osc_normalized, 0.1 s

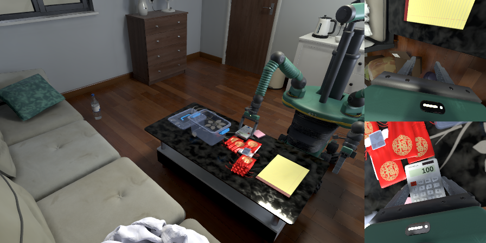R 499 -337 184, 39 1 -92, -3 -100 -3, 99. L 610 291 293, 50 0 -87, -87 0 -50, 60. Base. Camera 1871 335 1238, -59 -59 -55, -71 71 0

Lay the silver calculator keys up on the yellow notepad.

[0.015, 0.023, 0.053, 0.000, 0.000, 0.000, -0.63, 0.000, 0.000, 0.000, 0.000, 0.000, 0.000, -0.09, 0.000, 0.000, 0.000]
